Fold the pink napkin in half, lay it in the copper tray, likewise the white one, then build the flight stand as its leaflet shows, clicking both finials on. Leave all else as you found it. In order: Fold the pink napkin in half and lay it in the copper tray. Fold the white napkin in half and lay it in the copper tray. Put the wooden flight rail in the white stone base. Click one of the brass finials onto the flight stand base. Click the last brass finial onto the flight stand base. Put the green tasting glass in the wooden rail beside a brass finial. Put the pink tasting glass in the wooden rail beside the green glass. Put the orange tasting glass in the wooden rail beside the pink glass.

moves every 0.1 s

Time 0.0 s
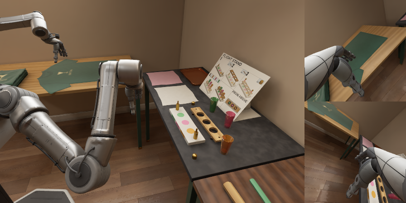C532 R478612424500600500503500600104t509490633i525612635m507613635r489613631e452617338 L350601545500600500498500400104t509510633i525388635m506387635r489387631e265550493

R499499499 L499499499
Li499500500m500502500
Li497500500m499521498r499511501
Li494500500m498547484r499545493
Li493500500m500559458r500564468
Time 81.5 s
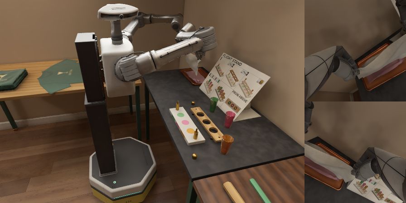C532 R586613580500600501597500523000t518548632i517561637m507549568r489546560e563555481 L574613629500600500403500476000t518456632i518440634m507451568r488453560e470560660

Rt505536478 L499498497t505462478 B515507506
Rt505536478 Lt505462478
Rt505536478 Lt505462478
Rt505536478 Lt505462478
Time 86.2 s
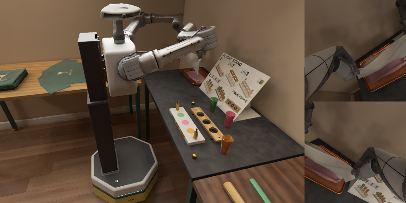C532 R587613582501600501597499524000t518548632i517561637m507549568r489546560e567556485 L575613631500600500403500476000t518456632i518440634m507451568r488453560e472561663

R500512498t505536478 L500511498t505462478
R501520498t505536478 L500520497t505462478
R502526498500499500500t505536478 L501527497t505462478
R505530498t505536478 L504530497t505462478
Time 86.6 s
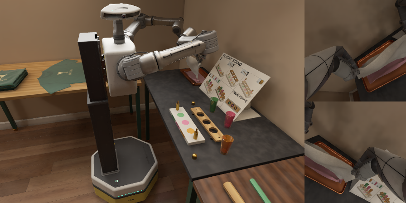C532 R588623582500600500597500524000t518548632i517561637m507549568r489546560e568560485 L576623631500600500403500476000t518456632i518440634m507451568r488453560e473563664

R508529499500500500500t505536478 L507530499t505462478
R511528500t505536478e503519506 L511527501t505462478
R513527502500500500500t505536478e502518506 L514526502t505462478
R517526503t505536478e501518508 L517526503t505462478
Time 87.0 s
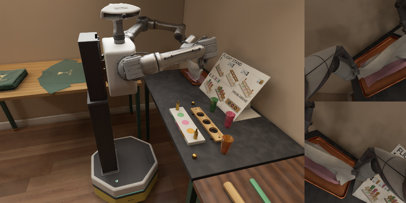C532 R593635583500600500597500524000t518548632i517561637m507549568r489546560e569568487 L581635632500600500403500476000t518456632i518440634m507451568r488453560e478568663

R520526504t505536478 L520527504t505462478
R522526504t505536478 L522525505t505462478
R524525504t505536478 L523525505t505462478
R524525504t505536478 L524524504t505462478
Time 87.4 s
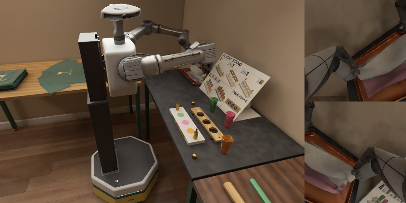C532 R601644585499600500597501524000t518548632i517561637m507549568r489546560e570576490 L589644634499600500403499476000t518456632i518440634m507451568r488453560e486575661

R523523505t505536478 L523523504t505462478
R522522505t505536478 L522521505t505462478e522514490
R520519504t504535479i510452472 L520519505t504465481i507535480
R516516502t502524488i507463481m500500502r500499503 L517515503t504468484i506532483
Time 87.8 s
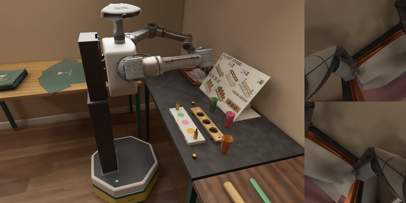C532 R612655588499600500597501524000t518548632i517561637m507549568r489546560e569584494 L600655637499600500403499476000t518456633i518441634m507452568r488453560e494581658

R512511501t500505498i503484494m500500506r500497507 L512511502t504470485i506530484
R507506501t498491502i500501498m500498511r500498507 L507505501t502480491i504520491m500501503r501502503
R503502500t499493502i500498498r500499506 L503501500t500496498i501505498m499501508r501503507
R501499499t498490502i499502498m500499507r500500505 Lt498509501i499492501m500502509r500501508
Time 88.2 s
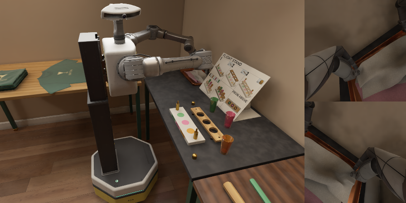C532 R615658589500600500597500524000t517541634i517560635m507547578r489544568e568587496 L603657637500600500403500476000t517457633i518441634m507453573r489456565e497584656

R500497499i499503500 L500497498t499507502i499494502m499500509r500502507
R500494499t499494500i499506500 L500494498t498511502i498490502r500501505
R499489499t500498500i500503501e499493503 L499490498t499505501i499496501e503501499
R497483498t499496500i499505501 L497484498t499505500i499495500m500500502e499494500
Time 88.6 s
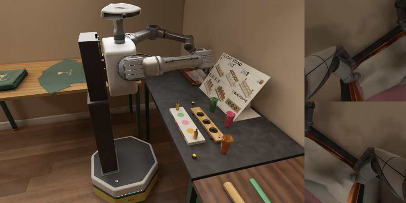C532 R615655589500600500597500524004t516535634i517565635m507547581r489544571e568586496 L603655637500600500403500476009t516467635i516432636m506453580r489457571e497583656

R493478497t500498500i500503500 L492478498t500499500i500501500e496491502
R484474495t499495500i499505500 L485472496t500502500i500497500e490488505
R478468493t499493500i500508500 L477469494t499505500i500495500e483484508
R471467492t499492500i500509500 L471467491t499507499i500492499
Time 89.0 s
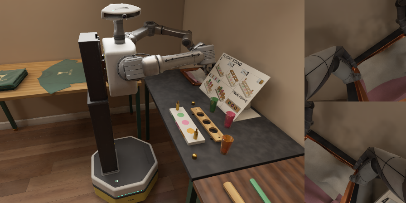C532 R608644587501600501597499524014t515529634i517572636m507547581r489544571e569578492 L596644636501600500403501476014t515470635i517429636m507453581r489457571e492577659

R470469492i500506500 L470469491
R476477493 L476476493
R485486495e499489499 L485486495
R493494498 L493493497
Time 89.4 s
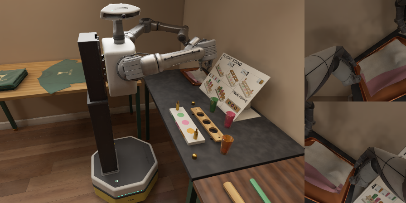C532 R600636585501600500597499524020t514525634i517576635m507547581r489544571e569571488 L588636633501600500403501476020t515474634i517424635m507453581r489457571e484571661

hold
hold
hold
hold
R503501499 L507505500i500499500
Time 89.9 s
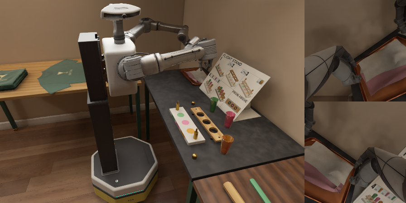C532 R600636585500600500597500524020t514525634i517576635m507547581r489544571e569570489 L588636634500600500403500476020t515474634i517424635m507453581r489457571e483571662

R507504501t500501500i499499500 L515512502t500498501i499502501
R512508503 L523518503t500493499i500507499m500500498r500500499
R514509504i500499500 L527521504t500500501i499500500m500500499r500500501
R514509504t500501500 L529522505t500499500i500501500
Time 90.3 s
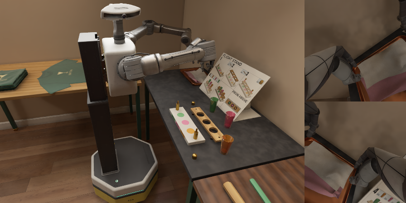C532 R604638586500600500597500524019t514526634i516575635m507547580r489544571e569573491 L595641635500600500403500476014t515471634i516428635m507453580r489457571e491576659

R514508503t500502500i500499500 L528521504t500497500i500503500r500499500
R515508503t500501500 L521520502t501487497i502514497m500500498r500500497
R514508503t500501500 L513519501t500499500i500502500m500500501r500500499
R512507503i500499500 L506517501r500501501
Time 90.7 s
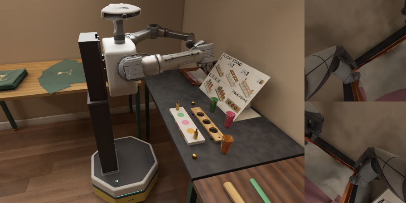C532 R611643588500600500597500524017t515527634i516575636m507547580r489544571e569577494 L606652637499600500403499476004t516464633i517435634m507453579r489456570e499582655

R510506502 L502515500r500500502
L500512499
R502500499 L499508498t500499500i500501500
L498504498t500496499i500503499m500500499r500500499
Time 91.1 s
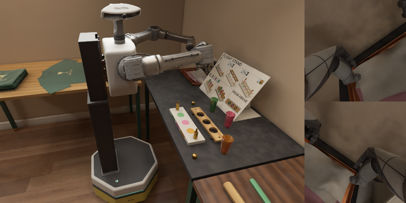C532 R614644589500600500597500524017t515527634i516574636m507547580r489544571e568579495 L606657637500600500403500476013t515470634i517429635m507453581r489457572e500585654

Lt501489498i501510498m500500497r500500498
Lt501498500i500502500m500500499r500500499
Lt500499501i500501501m500500501r500500501
Lt500500501i500500501
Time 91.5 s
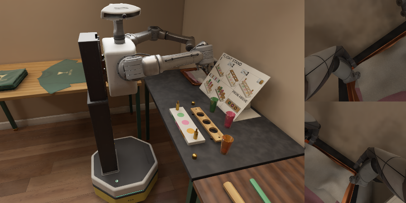C532 R614644589500600500597500524017t515527634i516574636m507547580r489544571e568579495 L606658637500600500403500476005t516465634i517434635m507453579r489457571e500585654

Li500503501r500500501
Lt501496500i500505500
Lt500496500i500505500
R499499499 Li501506500
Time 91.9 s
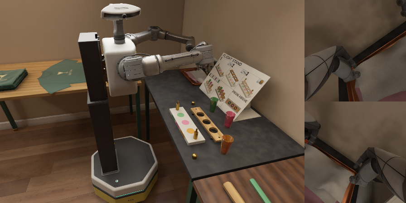C532 R614644589500600500597500524017t515527634i516574636m507547580r489544571e568579495 L606658637500600500403500476000t517461634i517438636m507453580r489457572e500585654

L499499499t501496500i501505500
Li501506499
L499498499t501496500i501506499
L498495498t501496500
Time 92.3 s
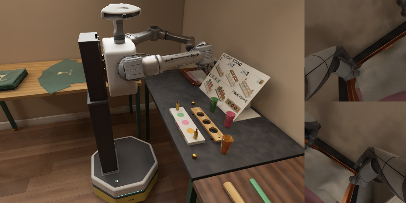C532 R614644589500600500597500524017t515527634i516574636m507547580r489544571e568579495 L606658637500600500403500476000t517459634i518442636m507453580r489457572e500585654

L497491497t501495500i501505499
L495486495t501493499i500506498
L493480493t501489496i501511496r500500499
L489475491t503472488i505529487m500500497r500500497
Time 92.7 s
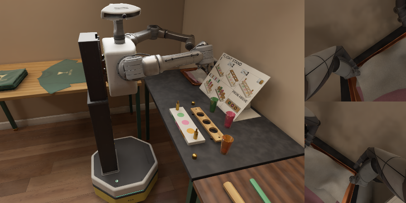C532 R614644589500600500597500524017t515527634i516574636m507547580r489544571e568579495 L605653636500600500403500476000t517458635i518443636m507453580r489457571e498582655

L487473491t506458476i509542474
L486473490t507454473i511545470m500500496r500500497
L487474491t507453472i510544470m500500497r500500497
L490482493t507454473m500500497r500500497
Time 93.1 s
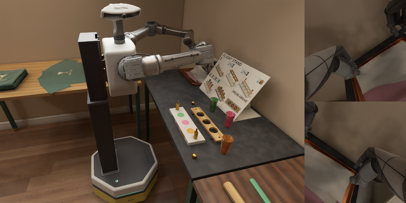C532 R614644589500600500597500524017t515527634i516574636m507547580r489544571e568579495 L599643632500600500403501476000t517457635i518445636m507453576r489456568e494576657

L495489496t506455473m500500497r500500497
L498496497t506455473m500500497r500499497
Lt506455473m500500497r500499497
Lt506455473m500500497r500499497
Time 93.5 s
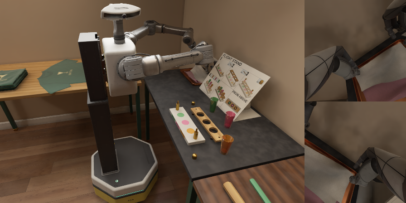C532 R614644589500600500597500524017t515527634i516574636m507547580r489544571e568579495 L598640632500600500403500476000t517457635i518444636m507453572r489456564e493575657

Lt506455473m500500497r500499497
R499500499t500501500i500499500 Lt506455473m500500497
R502506501e497503507 Lt506455473m500499498r500499499
R506513503 Lt506455473m500499498r500499499e503499498
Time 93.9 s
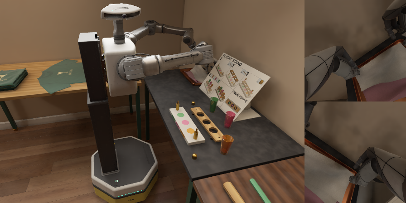C532 R614646590500600500597500524016t515528634i516574636m507547580r489544571e568579496 L598640631500600500403500476000t517457635i518444636m507453569r489455561e493575657

R508518505i500499500 Lt506455473m500499499
R506520505 Lt506455473
R503520502 Lt506455473
R500516500 Lt506455473
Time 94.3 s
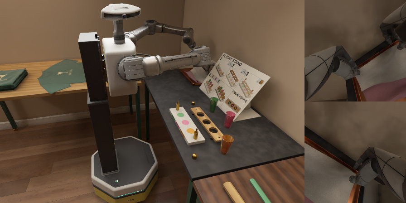C532 R617654592500600500597500524016t515528634i516573636m507547580r489544571e566585500 L598640632500600500403500476000t517457635i518444636m507452568r489454560e493574657

R499511498 Lt506455473
R499507498t501502500i500498500 Lt506455473
R499504499t500504499i500496499 Lt506455473
Rt501512497i501488497m500500497r500500498 Lt506455473
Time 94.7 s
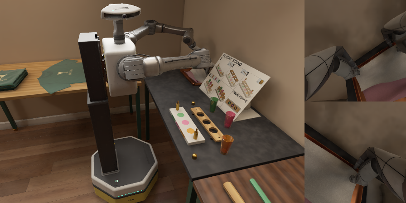C532 R617658592500600500597500524013t515530634i517571635m507547580r489544571e566587500 L598640631500600500403500476000t517457635i518444636m507452568r489454560e493574657

R499500499t503525492i504476492r500500497 Lt506455473
Rt503528490i505474490m500500496r500500497 Lt506455473
R498499498t498491503i498509503m499500502r500500502 Lt506455473
R498500498t499500501i498500501m499500502r500500502 Lt506455473
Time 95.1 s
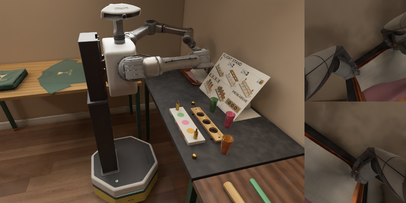C532 R617658592500600500597500524000t518543631i523558632m507547577r489544569e566588500 L598640632500600500403500476000t517457635i518444636m507452568r489454560e493574657

Rt501516493i498484493m500500499r500500499 Lt506455473
R498500499t505537481i506464479r500500497 Lt506455473
Rt504535480i507467479m500500497r500500497 Lt506455473
R498500498t500507498i501495498m500500502r500500502 Lt506455473
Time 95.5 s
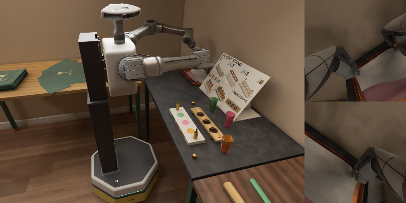C532 R617658592500600500597500524000t517543632i518557633m507547576r489544568e566588500 L598640632500600500403500476000t517457634i518444636m507452568r489454560e493574657

Rt502523490i504480490m500500499r500501500 Lt506455473
R499499498t504537479i507466479m500500497r500501497 Lt506455473
R499497499t505537479r500500497 Lt506455473
R498495499t505537479m500500497r500500497 Lt506455473
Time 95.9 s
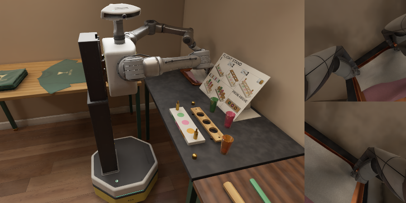C532 R617658592500600500597500524000t517543632i518557633m507547574r489545566e567588500 L598640632500600500403500476000t517457634i518444636m507452568r489454560e493574657

R497491499t505538479m500500497r500501497 L499498499t506455473
R495485499t505538479i508465478m500500497r500501497 L498497499t506455473
R491478498t505538478m500500497r500501497 L496494501t506455473
R488472498t505538478i508464477m500500497r500501497 L493491503t506455473
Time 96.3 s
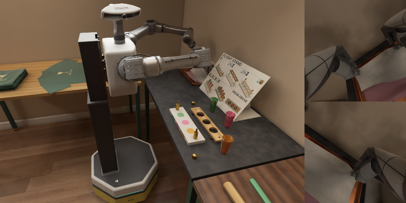C532 R615653592500600500597500524000t517543632i518558633m507547571r489545563e567585499 L598639632500600500403500476000t517457634i518444636m507452568r489454560e493574658

R485469498t505538478m500500497e500479498 L492488505t506455473
R483468498t505538478m500501498 L491487506t506455473
R481468497t505539478m500501498 L488486504t506455473
R479470497t505539478 L484485502t506455473
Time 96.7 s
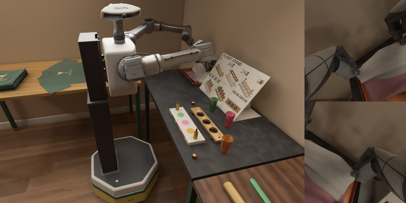C532 R608641591501600501597499524000t517543632i518558633m507548568r489546560e568575496 L594635635500600500403500476000t517457634i518444636m507452568r489454560e488571659

R476471495t505539478 L481483499t506455473
R474472494t505539478i508463477 L479482498t506455473
R473472494t505539478 L479482497t506455473
R474473495t505539478e497481498 L479481497t506455473
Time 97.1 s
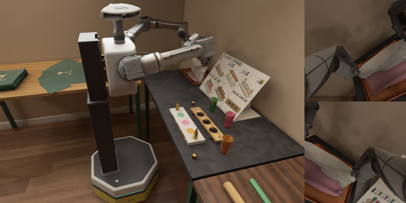C532 R600631590501600501597499524000t518544633i518558634m507549567r489546560e568568492 L587629634501600500403501476000t517457634i518444636m507452568r489454560e481567662

R477475495t505539477e496480499 L480480496t506455473
R480477494t505539477i508462476 L481479495t506455473
R484481495t505539477 L485481495t506455473
R488484496t505539477 L488484496t506455473
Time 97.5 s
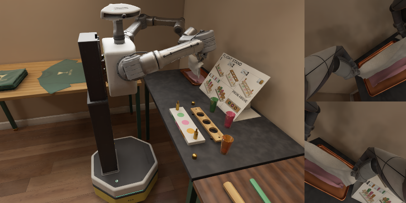C532 R590620588501600500597499524000t518544633i518558634m507549567r489546560e566560491 L579620633501600500403501476000t517457634i518444636m507452568r489454560e475564663

Rt505540477 L493491497t506455473
R498497498t505540477 Lt506455473
R499499499t505540477 Lt506455473
Rt505540477 Lt506455473
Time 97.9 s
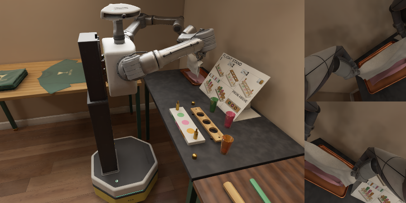C532 R589618588500600500597500524000t518544633i518558634m507549567r489546560e566559490 L577618633500600500403500476000t517457634i518444636m507452568r489454560e473563663

Rt505540477 Lt506455473
Rt505540477 Lt506455473
Rt505540476 Lt506455473
Rt505540476i508461475 Lt506455473
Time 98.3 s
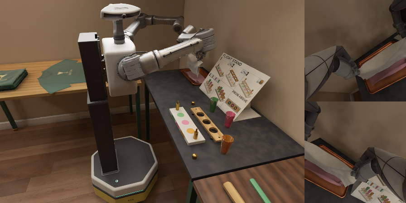C532 R588618588500600500597500524000t518544633i518558634m507549567r489546560e566559490 L577618633500600500403500476000t517457634i518444636m507452568r489454560e473563663

Rt505540476 Lt506455473
Rt505540476 Lt506455473
Rt505540476 Lt506455473
Rt505540476 Lt506455473
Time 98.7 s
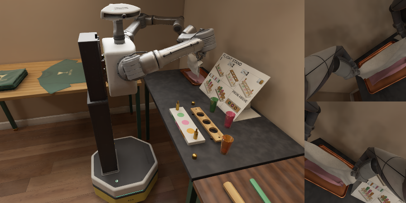C532 R588618588500600500597500524000t518544633i518558634m507549567r489546560e566559490 L577618633500600500403500476000t517457634i518444636m507452568r489454560e473563663

Rt505540476 Lt506455473
Rt505540476 Lt506455474
Rt505540476 Lt506455474
Rt505540476 Lt506455474
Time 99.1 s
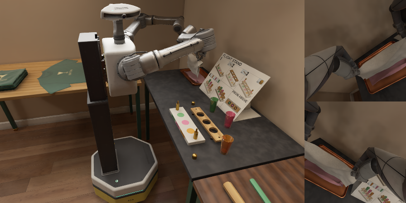C532 R588618588500600500597500524000t518544633i518558634m507549567r489546560e566559490 L577618633500600500403500476000t517456634i518444636m507452568r489454560e473563663

Rt505540476 Lt506456474i510545470
Rt505540476 Lt506456474
Rt505540476 L499499499t506456474
R498504497t505540476 L498504497t506456474
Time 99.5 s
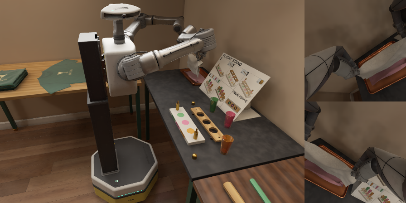C532 R588618588500600500597500524000t518544633i518558634m507549567r489546560e566559490 L577618633500600500403500476000t517456634i518444636m507452568r489454560e473563663

R497511495t505540476 L497511496t506456474
R497519494t505540476 L497518494t506456474
R497523494t505540476 L497523494t506456474
R500524496t505540476 L500524495t506456474
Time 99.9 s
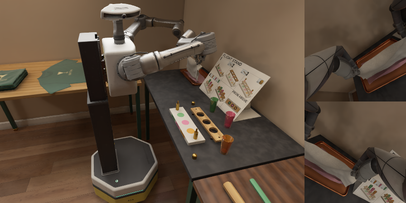C532 R588625586500600500597500524000t518544633i518558634m507549567r489546560e567563489 L576625631500600500403500476000t517456634i518444636m507452568r489454560e474565664

R503522498t505540476 L503522498t506456474
R504520499t505540476 L504520499t506456474
R504520499t505540476e501511504 L503519500t506456474
R508520501t505540476 L507519501t506456474
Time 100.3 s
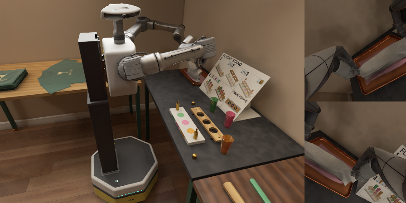C532 R590635586500600500597500524000t518544633i518558634m507549567r489546560e569569490 L578636631500600500403500476000t517456634i518444636m507452568r489454560e476569664

R514519503t505540476 L514519503t506456474
R520520504t505540476 L521520504t506456474
R526520504t505540476 L525521505t506456474e525513492
R527520505t505540476 L527520505t506456474
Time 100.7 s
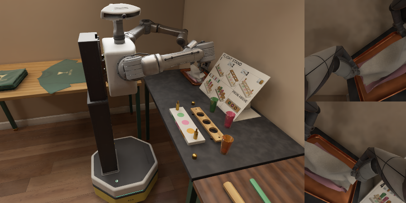C532 R599644588500600500597501524000t518544633i518558634m507549567r489546560e569575492 L587644633499600500403499476000t517456634i518444636m507452568r489454560e484574662

R525521505t505540476 L526519505t506456474
R524521505t505540476 L524521505t506456474
R522522504t505540476 L522522505t506456474
R520520503t505540476 L520520504t506456474
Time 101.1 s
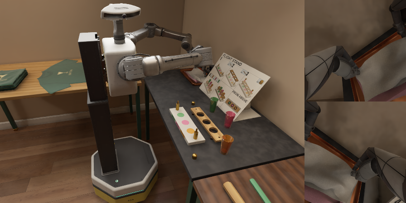C532 R609653591499600500597501524000t518544633i518558634m507549567r489546560e568583496 L598654636499600500403499476000t517456634i518444636m507452568r489454560e492580658

R516518503t505539477 L516517503t506456474
R511511502t504533483i506467482m500500502r500500501e496510510 L511511502t505463480i508538478m500500502r500500502
R505505500t501516494i502484494m500497504r500499506 L505505500t502480492i503520491m500501506r500501506
Rt499496500i499503500m500499510r500497508 L501500499t500499499i500500499m500503509r500502509
